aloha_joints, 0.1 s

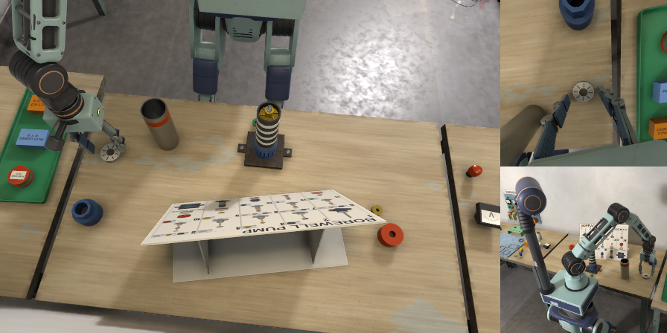R joints 38 49 4 95 -5 36 -40, 460 -301 46, -1 1 -100, 15 -99 -1, 66. Torso joints 367. Base. Camera 799 93 784, -40 -3 -92, -10 99 1
[0.656, 0.861, 0.063, 1.658, -0.083, 0.635, -0.702, 0.48, 0.367, 0.000, 0.000, 0.000]

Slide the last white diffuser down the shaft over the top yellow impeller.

[0.661, 0.896, 0.072, 1.655, -0.103, 0.599, -0.738, 0.48, 0.367, 0.000, 0.000, 0.000]
